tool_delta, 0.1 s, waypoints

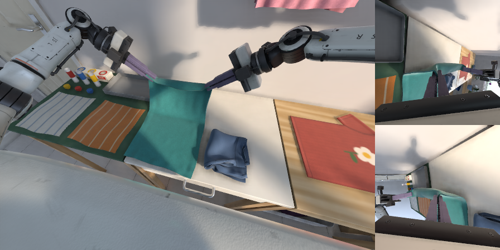R 85 308 408, -68 67 29, 55 73 -41, 4. L -148 308 468, 74 67 -8, 67 -73 9, 4. Base. Head 14 54. Camera 1284, 0 81 58, 100 0 0

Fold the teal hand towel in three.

R516508512501500501502 L516493512502502501502 B501500500 E499498
